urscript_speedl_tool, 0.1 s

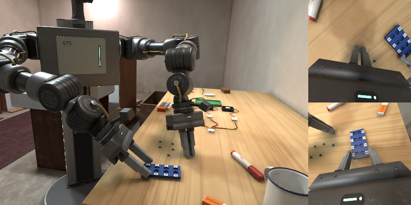R -10 306 492, 76 65 -6, -8 0 -100, 50. L 116 310 582, 15 94 -31, -90 -1 -43, 9. Camera 325, 1 26 97, 100 -3 0

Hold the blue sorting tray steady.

speedl(in_tool([-0.002, 0.002, -0.002, 0.00, 0.00, 0.00]), a=5) # right
rq_move(159) # right
speedl(in_tool([0.000, 0.000, 0.000, 0.00, 0.00, 0.00]), a=5) # left
rq_move(241) # left
